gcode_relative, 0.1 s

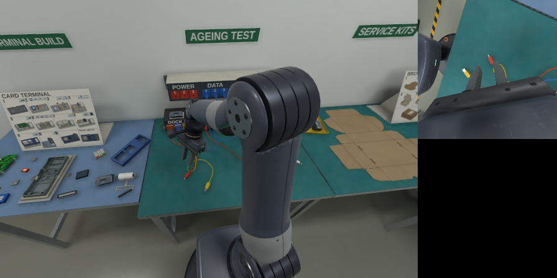R 405 194 123, -22 26 -94, 76 65 0, 29. Base. Head -6 47. Camera 19 145 654, 68 -7 -73, -10 -99 0

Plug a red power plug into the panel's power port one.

G91 G1 X2.4 Y0.9 Z-19.4 A-0.1 B0.0 C2.9 S28.8
